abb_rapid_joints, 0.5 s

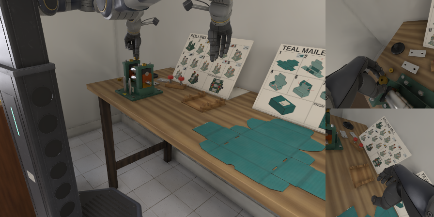R joints 106 99 -90 115 108 -50 -16, 375 -373 247, 0 0 -100, 94 35 0, 44, tips 15 17 124, 22 76 126, 4 76 126, -13 76 121, -27 78 109. L joints 16 90 -99 98 61 -106 130, 471 90 179, 0 0 -100, -65 -76 0, 21, tips 15 -26 125, 24 -63 126, 7 -63 126, -10 -40 66, -22 -39 59. Torso joints 589. Base. Camera -405 -717 411, 74 54 -41, 59 -81 0
T_ROB_R: MoveAbsJ [106.3,99.1,-89.7,114.8,107.7,-50.3,-15.8], vmax, fine, tool0;
T_ROB_R: g_MoveTo 43.6;
T_ROB_R: Set_thumb [15.0,17.5,124.2];
T_ROB_R: Set_index [21.5,76.0,125.7];
T_ROB_R: Set_middle [4.1,76.1,125.7];
T_ROB_R: Set_ring [-12.7,76.3,121.2];
T_ROB_R: Set_little [-27.4,78.3,109.0];
T_ROB_L: MoveAbsJ [15.9,90.2,-99.2,98.3,60.8,-105.7,130.2], vmax, fine, tool0;
T_ROB_L: g_MoveTo 21.4;
T_ROB_L: Set_thumb [14.9,-26.3,124.7];
T_ROB_L: Set_index [24.3,-62.8,125.9];
T_ROB_L: Set_middle [6.7,-62.7,125.8];
T_ROB_L: Set_ring [-9.7,-39.9,65.7];
T_ROB_L: Set_little [-21.6,-39.0,59.4];
Set_torso [588.6];
Set_base [0.0,0.0,0.0];

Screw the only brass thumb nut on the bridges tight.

T_ROB_R: MoveAbsJ [106.2,98.9,-90.1,114.9,107.4,-50.0,-15.8], vmax, fine, tool0;
T_ROB_R: Set_thumb [15.2,17.3,124.2];
T_ROB_R: Set_index [21.5,76.7,125.6];
T_ROB_R: Set_middle [4.2,76.2,125.7];
T_ROB_R: Set_little [-27.4,78.4,109.0];
T_ROB_L: MoveAbsJ [16.3,92.3,-101.5,99.5,61.5,-102.1,128.8], vmax, fine, tool0;
T_ROB_L: g_MoveTo 3.6;
T_ROB_L: Set_thumb [16.0,-43.5,119.6];
T_ROB_L: Set_index [23.0,-55.3,123.2];
T_ROB_L: Set_middle [5.8,-56.1,122.3];
T_ROB_L: Set_ring [-9.7,-39.8,60.2];
T_ROB_L: Set_little [-20.0,-39.0,55.1];
Set_torso [591.0];
